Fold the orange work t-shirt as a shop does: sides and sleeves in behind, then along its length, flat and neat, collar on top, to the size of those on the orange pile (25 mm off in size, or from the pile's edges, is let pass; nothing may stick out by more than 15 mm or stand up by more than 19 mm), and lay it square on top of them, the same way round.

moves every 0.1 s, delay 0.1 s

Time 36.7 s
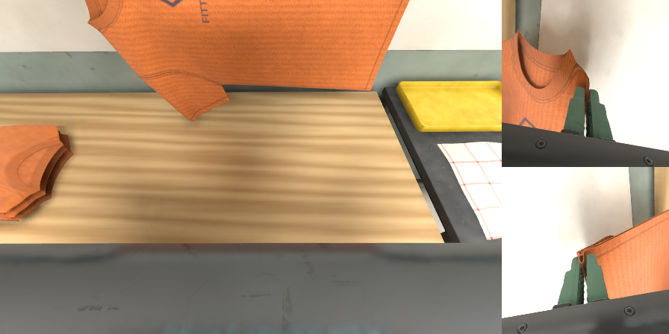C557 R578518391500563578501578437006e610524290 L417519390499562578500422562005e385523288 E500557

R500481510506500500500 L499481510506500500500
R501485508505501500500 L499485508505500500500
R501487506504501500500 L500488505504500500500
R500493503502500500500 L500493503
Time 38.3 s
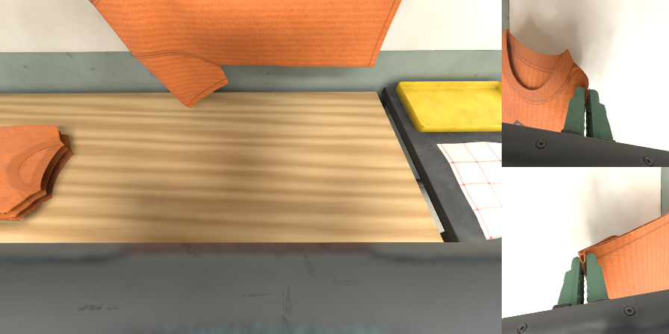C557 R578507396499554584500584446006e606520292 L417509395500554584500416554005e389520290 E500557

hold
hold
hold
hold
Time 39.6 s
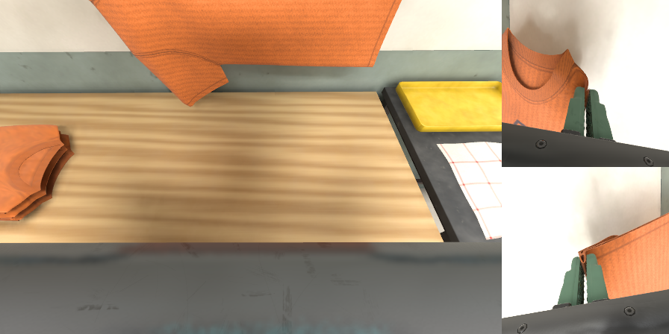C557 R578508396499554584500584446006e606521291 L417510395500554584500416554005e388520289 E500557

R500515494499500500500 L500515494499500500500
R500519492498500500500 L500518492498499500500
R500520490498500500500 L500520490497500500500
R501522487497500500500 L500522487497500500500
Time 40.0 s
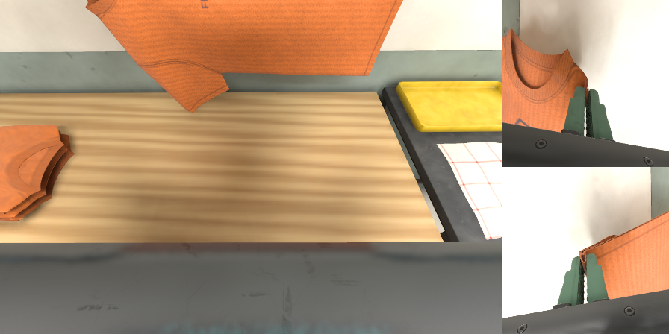C557 R578515393499556583500583444006e610524290 L417516392499556583499417556005e385524288 E500557

R500524484497500500500 L500524484497500500500
R500523481497500500500 L499524481497500500500
R500522479496500500500 L500522480497500500500
R501520478496500500500 L500520478497500500500
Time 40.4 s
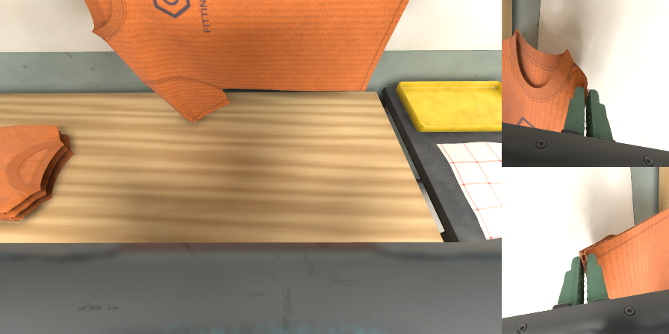C557 R578525387499559581500581441006e616530286 L417526385499559580500420559005e379529284 E500557

R501520477497500500500 L500520477496500500500
R500519476497500500500e515503485 L500520476496500500500
R500519476496500500500e514502485 L500519476497500500500
R501518476496500500500e512506487 L500519476497500500500
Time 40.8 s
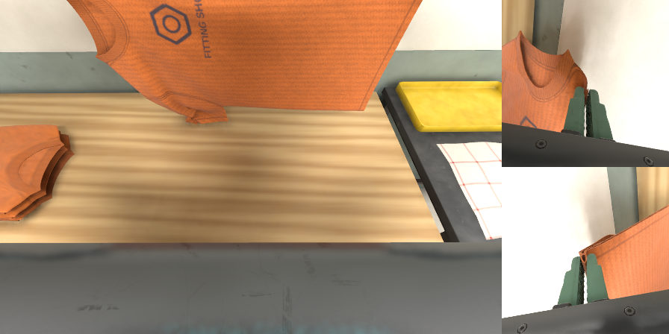C557 R578534376499563578500578437006e623533280 L417535375499563577500423563005e373533278 E500557

R501519476497500500500 L500519476496500500500
R500520477497500500500 L500520477496500500500
R500520477497500500500 L500520477497500500500e489503485
R500520476497500500500 L500520477497500500500
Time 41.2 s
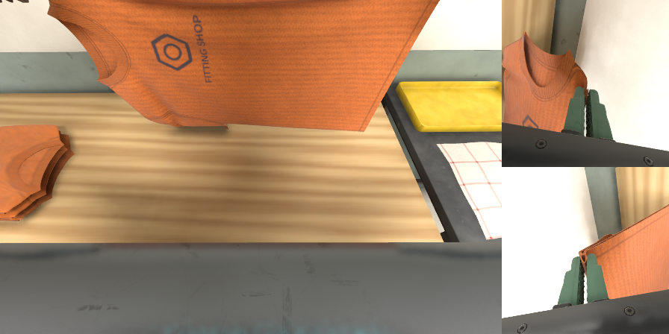C557 R578542366499566575500575434006e628536274 L417544365499567574500426567005e367536272 E500557

R501520476497500500500 L500519476497500500500
R501519477497500500500 L500519476497500500500
R500520477497500500500 L500520477497500500500
R500518478497500500500 L500518479497500500500
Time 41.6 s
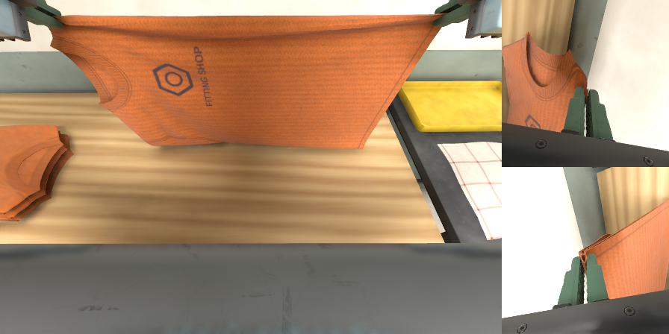C557 R579551355500569572500572431006e633539268 L418552354499570572500428570005e363537265 E500557

R500515481497500500500 L500516481
R501513484 L500514484498500500500
R501511487498500500500 L500511487498500500500
R500509490 L500509489
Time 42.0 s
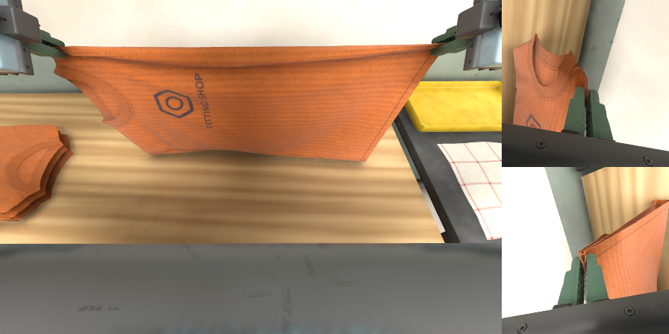C557 R579558347500572570500570428006e636541262 L418559346499572569500431572005e360540260 E500557

R500506492499500500500 L500506492499500500500
R500503495 L500503496
L499501499
hold
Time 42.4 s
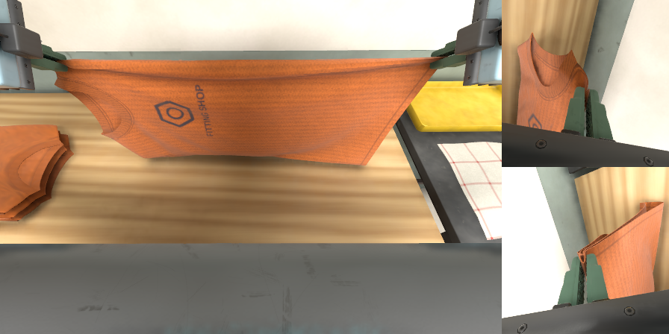C557 R579561343499573569500569427006e637541260 L418562342499573568500432573005e359540258 E500557

hold
hold
hold
hold
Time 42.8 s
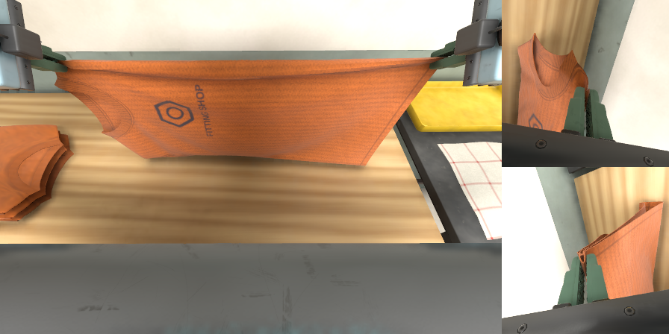C557 R579561343499573568500568427006e637541260 L418562342499573568500432573005e359540257 E500557

hold
hold
R501500501 L500500501 B499500500
R501500503 L500500502 B498500500
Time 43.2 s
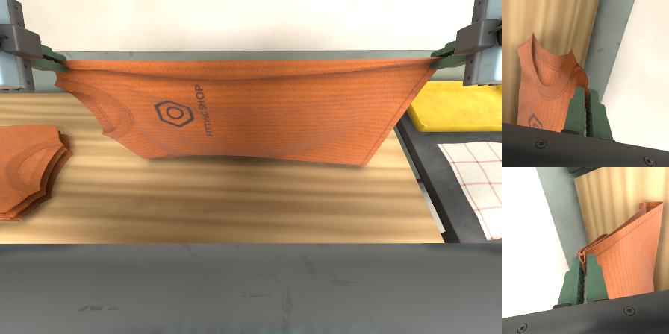C557 R579561343499573568501568427006e637541260 L418562342499573568500432573005e359540257 E500557

R500500503e499495501 L500499503 B496500500
R500500504e498497503 L500499505 B495500500
R501499506e498500504 L500500506 B494500500
R501501508 L500501508 B492500500
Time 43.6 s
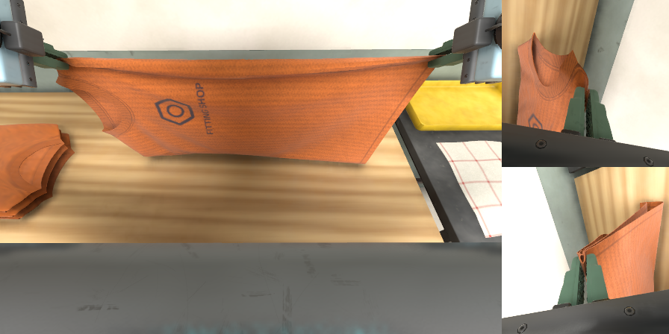C557 R579561345499573569501569427006e637541261 L418562344499573568500432573005e359540259 E500557

R500499509 L500499509 B491500500
R500500509 L500499509 B490500500
R500500511 L499500511 B489500500
R501500512 L500500513 B488500500
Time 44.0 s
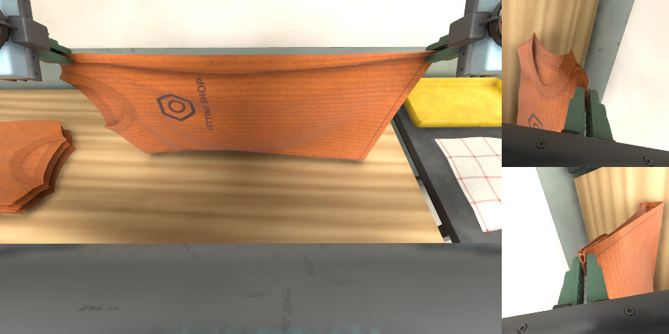C557 R579561349499573568500568427006e636541263 L418562348499573568500432573005e361541261 E500557

R501500513 L500500513 B487500500
R501499514 L500499513 B486501500
R501499514 L500499514 B485501500
R500499515 L499500516 B484500500
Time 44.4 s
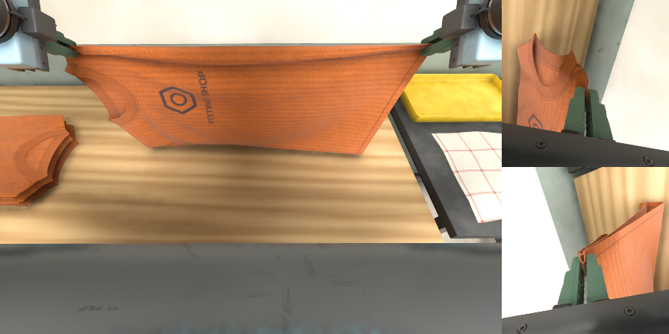C557 R579561355499573568500568427006e634541267 L418562353499573568500432573005e362541265 E500557

R500500515 L500500516e506496509 B484500500
R501500516 L501499516 B484500500
R501500516 L500499516 B484500500
R500501516 L499502516 B484500501
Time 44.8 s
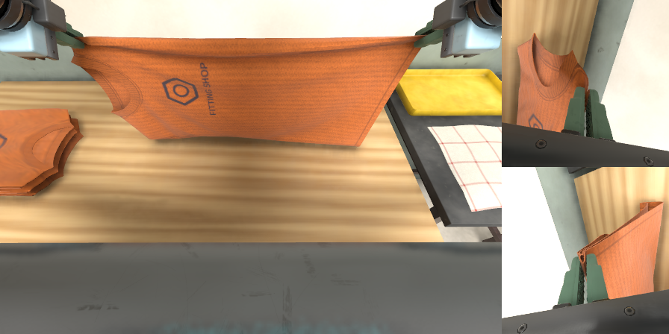C557 R579561362499573568500568427006e631542271 L418562361500573568500432573005e365540270 E500557

R501499516 L500499516 B484500501
R501499516 L500499516 B484500500
R501500516 L500499516 B484500500
R500500515 L500499515 B484500500
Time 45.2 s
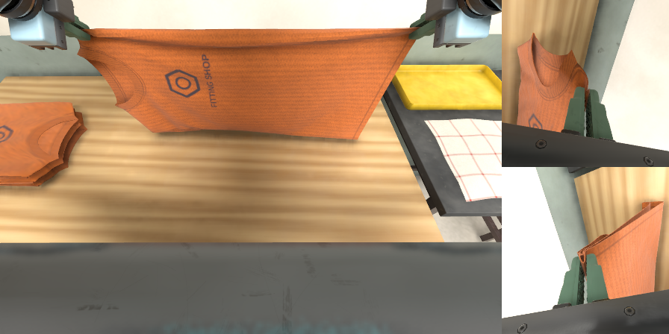C557 R579561369499573568500568427006e628542275 L418563368500573568500432573005e368541274 E500557

R500500514 L500500515 B485500500
R501500513 L499500514 B486500500
R501500514 L500500513 B487501500
R501500513 L500499512 B488501500
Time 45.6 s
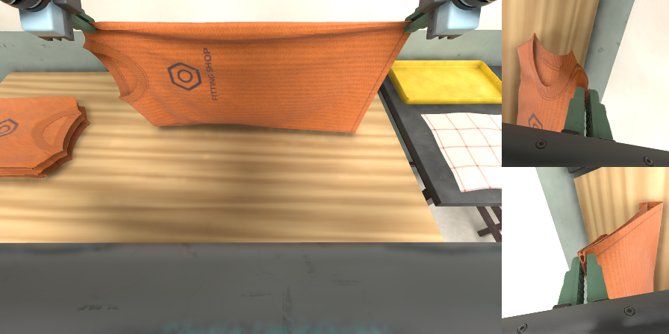C557 R579561376499573568500568427006e625542279 L418563375500573568500432573005e372541278 E500557

R500499511 L500499511 B489500500
R500499510500501499500 L500500510 B490500500
R501500509e495496505 L500500509 B491500500
R501500507 L500500508 B492500500
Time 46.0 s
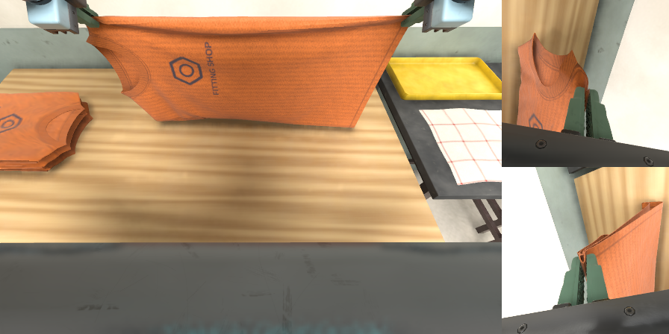C557 R579561381500573568500568427006e622542283 L418563380500573568499432573005e374541281 E500557

R500499506 L499500507 B493500500
R500500505 L500499505 B495500500
R500500504 L500499503 B496500500
L500500502
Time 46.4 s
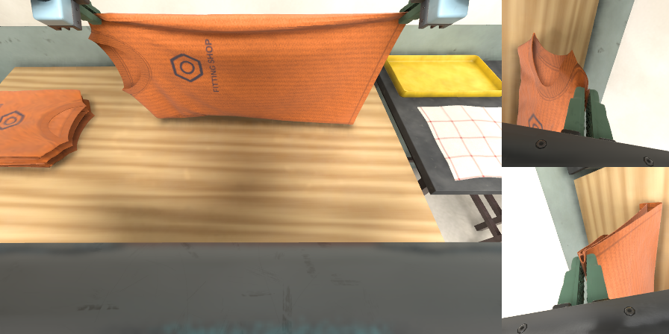C557 R579561384500573568500568427006e620541284 L418563383500573568499432573005e376541283 E500557

hold
hold
hold
R500500500
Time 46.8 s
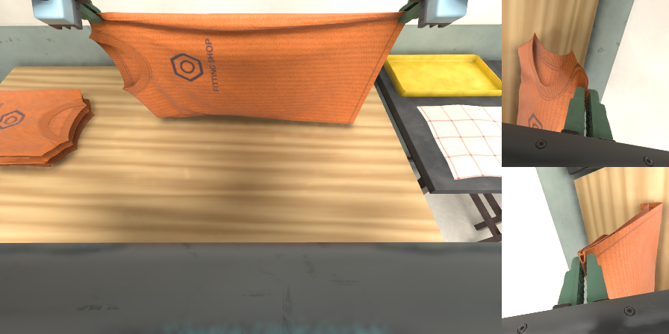C557 R579561384500573568500568427006e620541284 L418563383500573568500432573005e376541283 E500557

hold
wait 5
R500502496 L500502496
R501505492 L500505491
R501508488 L500508488
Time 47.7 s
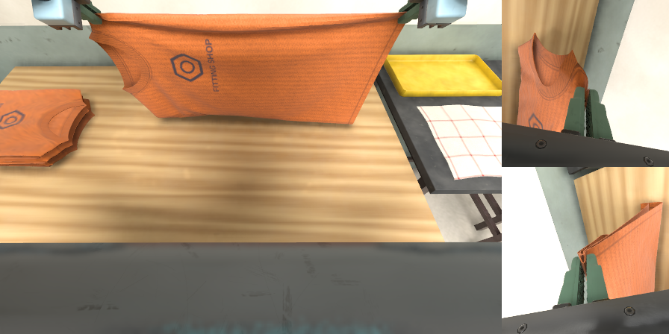C557 R579562383500573568500568427006e620541284 L418563382500573568499432573005e376541283 E500557

R500509485 L500509485
R501512482499500500500 L500512482499500500500
R500513480 L500514480
R500515477 L500515477
